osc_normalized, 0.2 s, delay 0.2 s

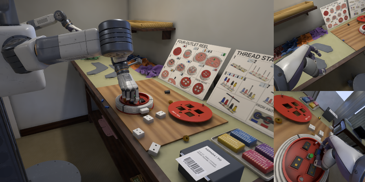R 456 -303 843, 0 -4 -100, -9 -100 4, 12, tips 18 28 107, 18 65 109, 7 45 64, -10 41 58, -21 41 52. L 422 360 1030, -10 -36 -93, -97 23 2, 27, tips 15 -14 124, 21 -77 125, 6 -34 76, -9 -32 67, -20 -34 61. Base. Camera 69 -959 1225, 49 78 -39, 85 -53 0

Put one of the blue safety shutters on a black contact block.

[-0.001, 0.000, 0.026, 0.000, 0.000, 0.000, 0.71, 0.000, 0.014, -0.007, 0.000, 0.000, 0.000, 0.000, -0.004, 0.017, 0.001, 0.003, 0.009, -0.002, -0.006, 0.013, 0.000, 0.000, 0.000, 0.000, 0.000, 0.000, 0.44, 0.000, 0.000, 0.000, 0.000, 0.000, 0.000, 0.000, 0.000, 0.000, 0.000, 0.000, 0.000, 0.000, 0.000, 0.000, 0.000, 0.000, 0.000]
